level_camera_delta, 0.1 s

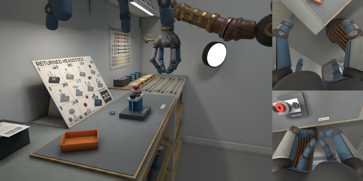R 144 113 907, 0 100 0, 95 0 31, 29, tips 0 -29 176, 19 0 175, 0 19 175, -19 0 175. L -56 -46 353, 0 100 0, 30 0 95, 195, tips 0 110 179, 110 0 179, 0 -110 179, -110 0 179. Base. Camera 322, 0 23 97, 100 0 0

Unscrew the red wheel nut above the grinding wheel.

R500500500500499500509t500500502i509500504m500508504r491500504 L500500500500500500500
